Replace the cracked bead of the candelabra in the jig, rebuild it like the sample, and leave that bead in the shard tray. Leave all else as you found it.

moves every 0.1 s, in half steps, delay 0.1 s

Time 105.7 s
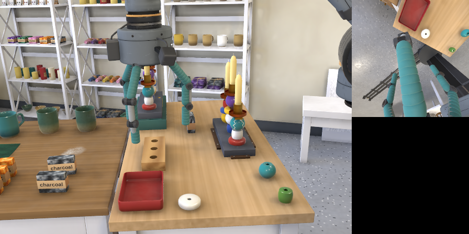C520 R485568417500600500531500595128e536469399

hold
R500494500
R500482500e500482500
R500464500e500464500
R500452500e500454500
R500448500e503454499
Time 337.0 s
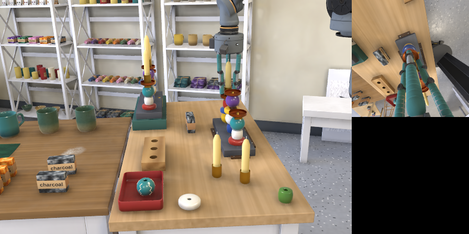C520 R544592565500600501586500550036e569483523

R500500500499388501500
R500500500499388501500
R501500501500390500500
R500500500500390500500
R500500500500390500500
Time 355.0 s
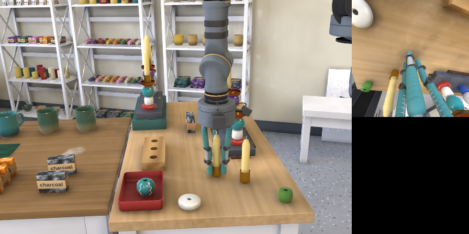C520 R525623476500600500415500552028e532490473

hold
hold
R500500500500500500494
hold
hold
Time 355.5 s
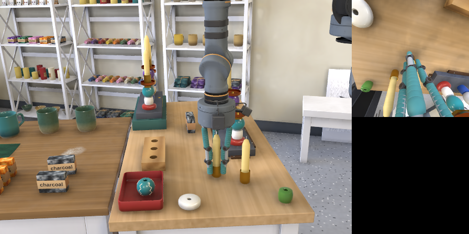C520 R525623476500600500415500552027e532490473

R500486500
R500472500
R501460501500496500500
R503454506500494500500
R504452507501492499500e517456506
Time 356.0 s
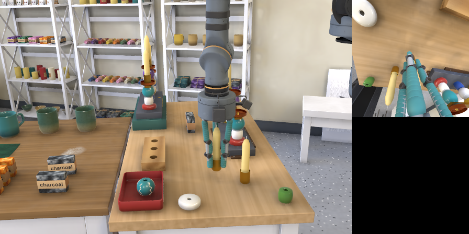C520 R525617476500600500414500551027e534486472

R507448513501488499500e521452510
R516436529500482500500
R526426547499476501500
R532428560497472500500
R538438569499472499500
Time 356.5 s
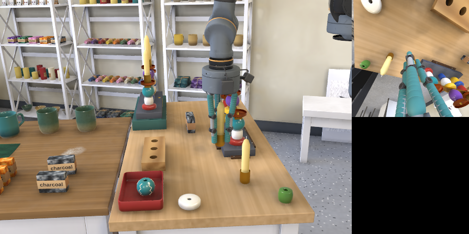C520 R528602483499600501408499538027e543471477

R539448576500472497500
R539454579501472499500
R538456580500472500500
R538464577500472500500
R534472570500470500500
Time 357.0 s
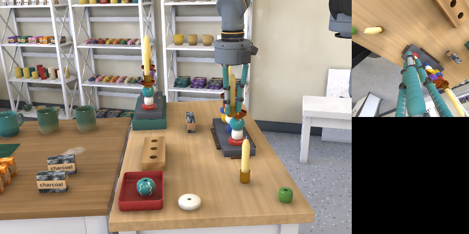C520 R539587505500600500401500511027e559460490

R528484559501474499500
R522496546501480499500
R516510532500486500500
R508518517
R500520506501498501500
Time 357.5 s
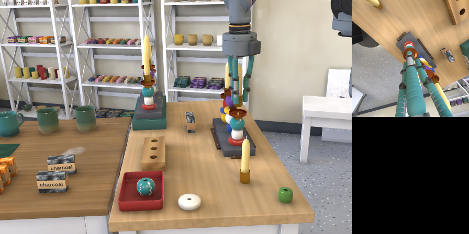C520 R545585517500600500400500492027e567459500

R499518499
R500512497
hold
hold
hold
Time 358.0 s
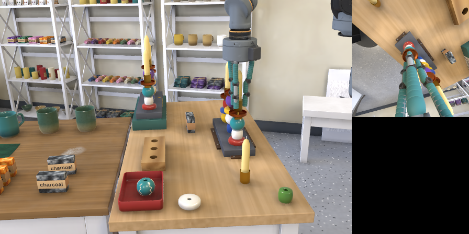C520 R545589518500600500400500491027e566461501

hold
R500502500
R500508500
R500512500
R500510500
R500506500
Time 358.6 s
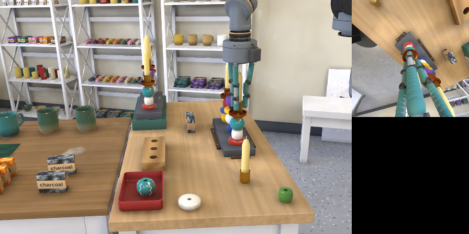C520 R545590518500600500400500491027e565462502

hold
hold
R500502500500512500500
R500502500500528500500
R500502500500558500500
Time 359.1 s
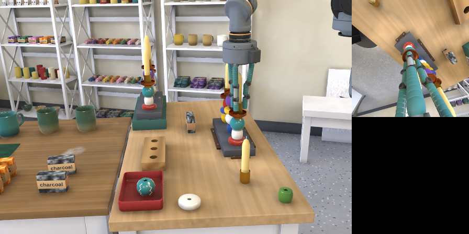C520 R545591518500600500400500495026e565463502

R500502500500588500500
R500502500500602500500
R500502500500606500500
R500502500500606500500
R500502500500606500500
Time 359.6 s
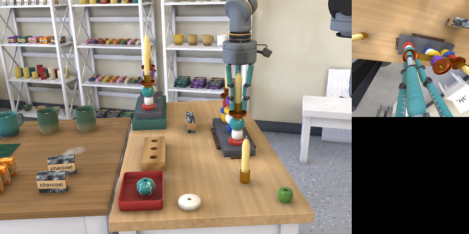C520 R545591518500600500424500565026e564463501

R500502500500604500500
R500502500500604500500
R500502500500604500500
R500502500500606500500
R500502500500606500500
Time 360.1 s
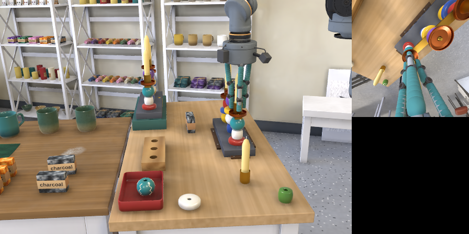C520 R545591518500600501511500599026e563463500

R500502500500606500500
R500502500500604500500e498506486
R500502500500604500500
R500502500500604500500
R500502500500604500500
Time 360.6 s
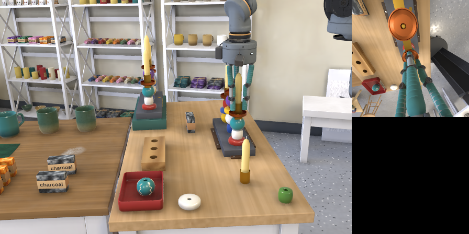C520 R545591518500600500588500547026e563464497

R500500500500606500500
R500500500500606500500
R500498500501604499500
R500498500501604499500
R500498500500604500500
